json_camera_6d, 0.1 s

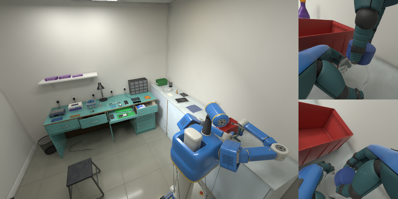R 968 358 1387, 3 88 47, 76 -32 56, 37, tips 14 20 124, 22 71 125, 3 72 125. L 973 425 1418, 82 56 11, -21 47 -86, 61, tips 15 -9 125, 21 -84 126, 4 -85 126. Base. Camera 2043, -4 -88 -47
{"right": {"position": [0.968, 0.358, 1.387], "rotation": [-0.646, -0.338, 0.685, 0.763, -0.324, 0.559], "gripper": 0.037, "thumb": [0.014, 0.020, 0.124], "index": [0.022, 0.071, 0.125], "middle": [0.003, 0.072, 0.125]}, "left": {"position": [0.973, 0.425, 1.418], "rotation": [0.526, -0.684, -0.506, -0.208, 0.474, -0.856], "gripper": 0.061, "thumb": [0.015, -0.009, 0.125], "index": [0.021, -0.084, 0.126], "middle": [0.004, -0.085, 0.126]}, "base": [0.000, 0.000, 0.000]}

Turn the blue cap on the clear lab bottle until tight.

{"right": {"position": [0.971, 0.361, 1.390], "rotation": [-0.185, -0.452, 0.873, 0.982, -0.121, 0.146], "gripper": 0.023, "thumb": [0.020, 0.062, 0.107], "index": [0.020, 0.044, 0.115], "middle": [0.004, 0.055, 0.120]}, "left": {"position": [0.974, 0.425, 1.419], "rotation": [0.526, -0.684, -0.505, -0.206, 0.473, -0.856], "gripper": 0.046, "thumb": [0.018, -0.053, 0.113], "index": [0.020, -0.054, 0.120], "middle": [0.005, -0.068, 0.123]}, "base": [0.000, 0.000, 0.000]}
